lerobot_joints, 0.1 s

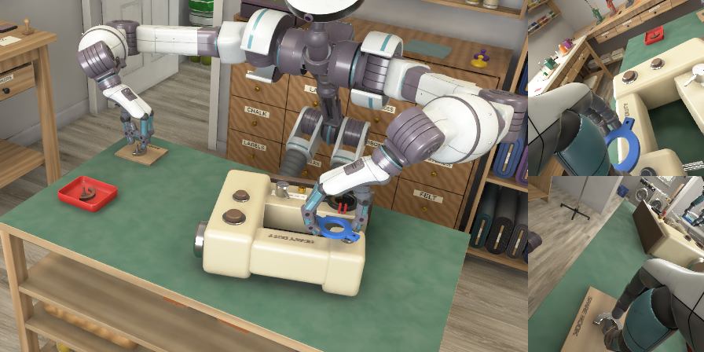R joints 100 78 -54 111 118 -79 -54, 605 -361 45, 0 0 -100, 9 100 0, 9, tips 21 38 153, 24 79 155, 9 54 93. L joints 140 51 -92 73 119 -71 -38, 874 312 168, 0 -1 -100, -51 86 -1, 65, tips 21 -12 153, 34 -97 155, 9 -97 155. Torso joints 278. Base. Camera 1873 537 874, -80 -31 -52, -41 91 8
{"right_j1.pos": 99.6, "right_j2.pos": 77.6, "right_j3.pos": -54.2, "right_j4.pos": 110.8, "right_j5.pos": 117.7, "right_j6.pos": -78.6, "right_j7.pos": -53.7, "right_grip.pos": 7, "right_thumb_x.pos": 21.3, "right_thumb_y.pos": 37.5, "right_thumb_z.pos": 153.3, "right_index_x.pos": 23.5, "right_index_y.pos": 79.0, "right_index_z.pos": 155.1, "right_middle_x.pos": 8.6, "right_middle_y.pos": 54.3, "right_middle_z.pos": 92.8, "left_j1.pos": 139.8, "left_j2.pos": 50.9, "left_j3.pos": -91.7, "left_j4.pos": 73.5, "left_j5.pos": 118.6, "left_j6.pos": -70.7, "left_j7.pos": -38.4, "left_grip.pos": 54, "left_thumb_x.pos": 21.2, "left_thumb_y.pos": -12.1, "left_thumb_z.pos": 153.3, "left_index_x.pos": 33.8, "left_index_y.pos": -97.3, "left_index_z.pos": 155.0, "left_middle_x.pos": 8.9, "left_middle_y.pos": -97.2, "left_middle_z.pos": 154.6, "t1.pos": 278.0, "forward.pos": 0.0, "left.pos": 0.0, "turn_left.pos": 0.0}

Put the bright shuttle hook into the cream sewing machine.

{"right_j1.pos": 99.1, "right_j2.pos": 77.7, "right_j3.pos": -54.4, "right_j4.pos": 110.9, "right_j5.pos": 117.4, "right_j6.pos": -78.0, "right_j7.pos": -54.1, "right_grip.pos": 7, "right_thumb_x.pos": 21.3, "right_thumb_y.pos": 37.6, "right_thumb_z.pos": 153.3, "right_index_x.pos": 22.6, "right_index_y.pos": 79.0, "right_index_z.pos": 155.1, "right_middle_x.pos": 8.6, "right_middle_y.pos": 54.5, "right_middle_z.pos": 92.4, "left_j1.pos": 139.9, "left_j2.pos": 51.0, "left_j3.pos": -91.7, "left_j4.pos": 73.5, "left_j5.pos": 118.5, "left_j6.pos": -70.8, "left_j7.pos": -38.4, "left_grip.pos": 42, "left_thumb_x.pos": 21.1, "left_thumb_y.pos": -24.2, "left_thumb_z.pos": 153.1, "left_index_x.pos": 33.1, "left_index_y.pos": -91.6, "left_index_z.pos": 154.5, "left_middle_x.pos": 8.9, "left_middle_y.pos": -91.4, "left_middle_z.pos": 153.6, "t1.pos": 278.0, "forward.pos": 0.0, "left.pos": -0.1, "turn_left.pos": 0.0}
